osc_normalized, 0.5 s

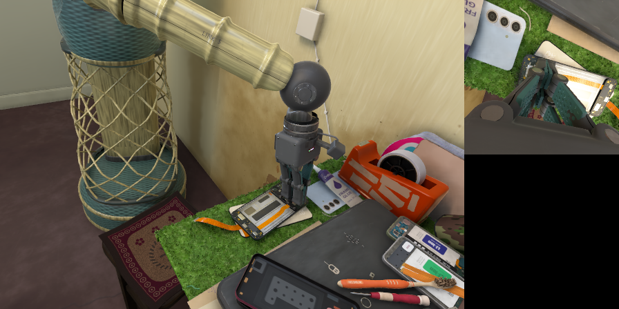R 844 404 31, 19 9 -98, 46 -89 0, 0. Camera 1207 126 455, -74 26 -62, 24 96 11

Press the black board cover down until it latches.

[0.000, -0.001, -0.076, 0.000, 0.000, 0.000, 1.00]
